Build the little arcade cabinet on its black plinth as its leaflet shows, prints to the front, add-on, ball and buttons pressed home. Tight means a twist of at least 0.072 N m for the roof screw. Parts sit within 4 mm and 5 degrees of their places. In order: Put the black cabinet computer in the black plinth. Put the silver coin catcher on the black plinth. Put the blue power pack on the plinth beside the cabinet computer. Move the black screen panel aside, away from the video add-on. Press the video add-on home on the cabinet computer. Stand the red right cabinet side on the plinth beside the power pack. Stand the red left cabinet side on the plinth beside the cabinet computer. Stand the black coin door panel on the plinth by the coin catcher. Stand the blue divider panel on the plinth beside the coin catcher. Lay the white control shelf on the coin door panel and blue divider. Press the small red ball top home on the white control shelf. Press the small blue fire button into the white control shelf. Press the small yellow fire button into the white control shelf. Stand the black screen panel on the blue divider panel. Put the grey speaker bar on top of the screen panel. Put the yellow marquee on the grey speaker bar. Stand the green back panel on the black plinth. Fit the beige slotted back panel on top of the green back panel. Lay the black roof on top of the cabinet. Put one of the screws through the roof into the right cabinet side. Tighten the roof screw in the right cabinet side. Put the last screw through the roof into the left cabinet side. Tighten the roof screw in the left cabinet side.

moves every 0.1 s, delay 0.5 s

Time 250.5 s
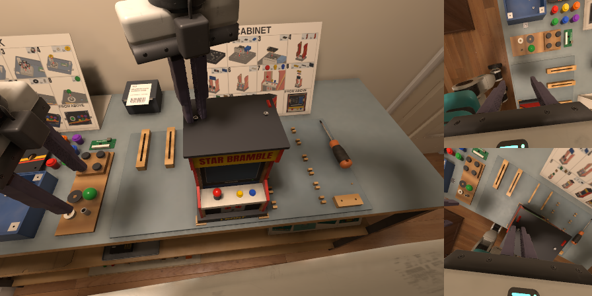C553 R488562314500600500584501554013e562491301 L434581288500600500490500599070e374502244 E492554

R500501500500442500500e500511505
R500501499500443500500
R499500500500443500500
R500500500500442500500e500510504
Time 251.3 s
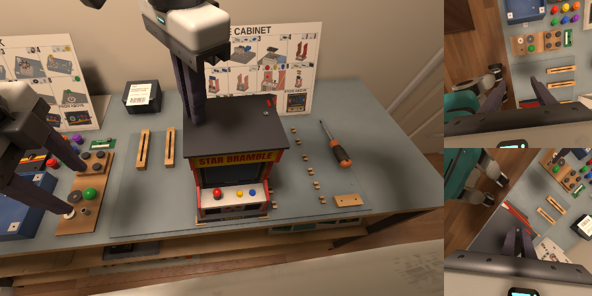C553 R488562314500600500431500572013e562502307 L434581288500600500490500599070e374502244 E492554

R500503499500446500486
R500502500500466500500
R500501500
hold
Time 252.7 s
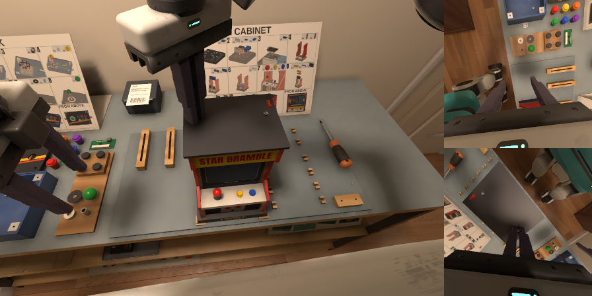C553 R488563314500600500431500428007e561511310 L434581288500600500490500599070e374502244 E492554

R500500500500558500500
R500500500500557500500e501488495
R500500500500557500500
R500500500500557500500e501486494
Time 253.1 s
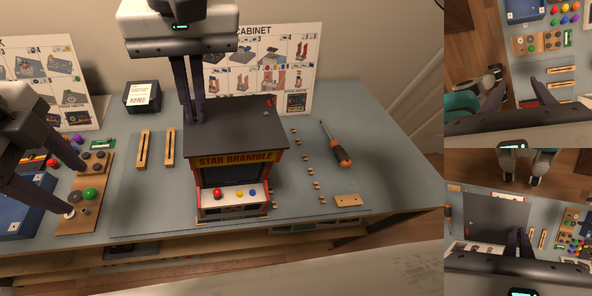C553 R488563314500600500400500499007e562507309 L434581288500600500490500599070e374502244 E492554

R500500500500557500500
R500500500500557500500
R500500500500557500500e498486493
R500500500500557500500
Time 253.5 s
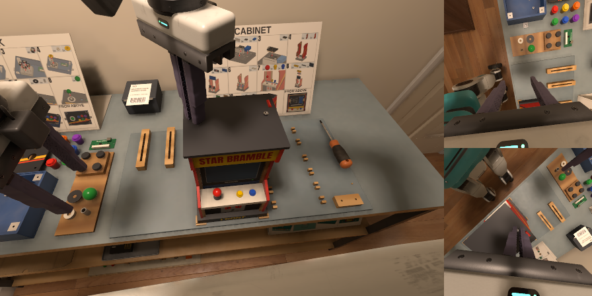C553 R488563314500600500435500576007e562502307 L434580288500600500490500599070e374502244 E492554

R500500500500558500500e497485492
R500500500500558500500
R500500500500557500500e496485490
R500500500500557500500
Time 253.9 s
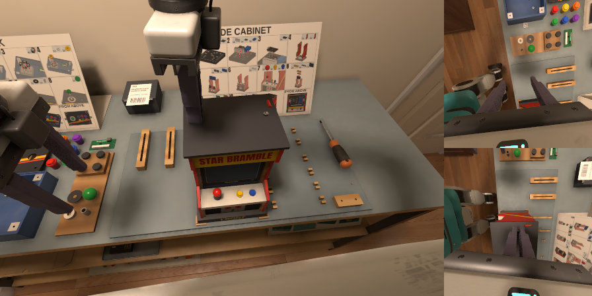C553 R488563314500600500516500599007e563497305 L434581288500600500490500599070e374502244 E492554

R500500500500557500500e495485489
R500500500500557500500
R500500500500557500500e494484487
R500500500500557500500
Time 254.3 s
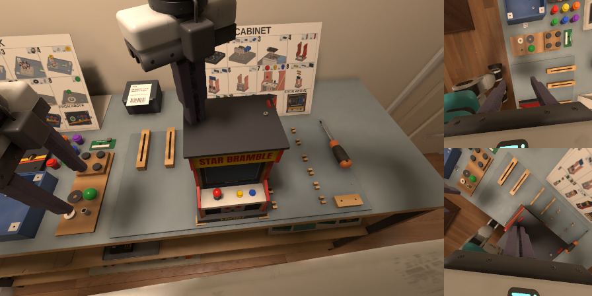C553 R488563314500600500586500550007e562491301 L434581288500600500490500599070e374502244 E492554

R500500500500557500500e492483485
R500500500500553500510
R500500500500533500506
hold
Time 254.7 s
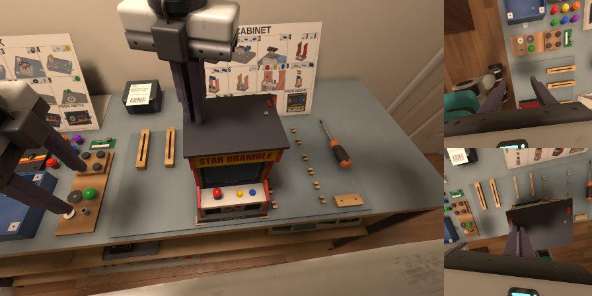C553 R488563314500600500594500466007e560484296 L434580288500600500490500599070e374502244 E492554

hold
hold
R500500500500500500500
R500500500500496500500
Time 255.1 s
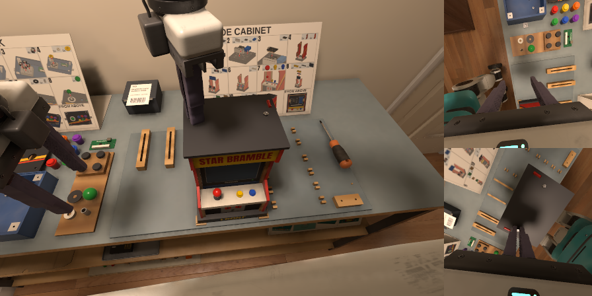C553 R488563314500600500537500407007e557477290 L434581288500600500490500599070e374502244 E492554

R500498500500476500500e504505505
R500497500500454500500
R500498501500444500500e508514514
R500500501500442500500
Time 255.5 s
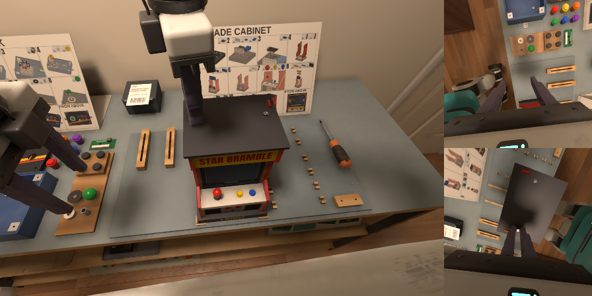C553 R488563314500600500528500404013e556477289 L434581288500600500490500599070e374502244 E492554

R500500500500442500500e506516513
R500501499500442500500
R500500500500443500500e504515511
R500500500500443500500
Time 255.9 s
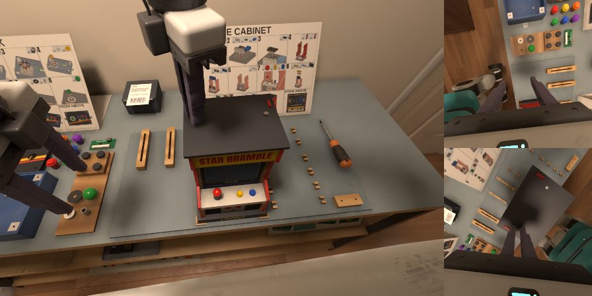C553 R488563314500600500560500420013e558479292 L434581288500600500490500599070e374502244 E492554

R500500500500442500500e502514509
R500501500501442500500
R500500500501442500500
R500500500500442499500e500513507
